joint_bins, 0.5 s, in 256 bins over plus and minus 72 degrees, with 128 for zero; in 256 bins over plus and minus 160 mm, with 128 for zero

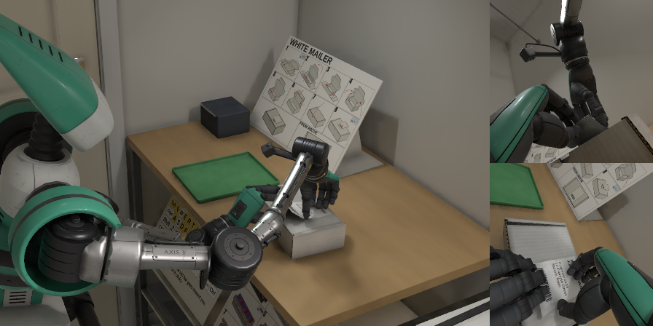R joints 89 19 -61 66 69 -73 -3, 674 -37 901, -4 -4 -100, 72 69 -6, 43, tips 16 19 124, 21 77 125, 4 76 125, -13 78 122, -27 80 109. L joints 40 11 -58 97 -81 -65 87, 612 -23 918, 96 12 -24, -24 -1 -97, 0, tips 15 -37 125, 21 -52 125, 5 -53 125, -12 -49 121, -27 -50 109. Torso joints 167. Base. Camera -95 -1323 1834, 37 80 -48, 91 -41 2

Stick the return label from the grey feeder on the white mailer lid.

128 128 128 128 128 128 128 129 127 127 129 128 128 128 128 129 128 128 128 128 128 128 128 128 128 128 128 128 128 128 46 128 135 128 128 121 128 128 121 128 128 119 128 127 117 128 128 128 128 128
